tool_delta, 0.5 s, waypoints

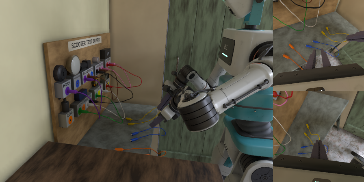R 151 464 1064, -48 86 17, 87 43 26, 2. L 103 475 896, -45 76 47, 57 -17 81, 22. Base. Camera 1320, 1 33 95, 100 -3 0

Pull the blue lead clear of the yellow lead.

R458586546484493499498 L501500501 B500500500
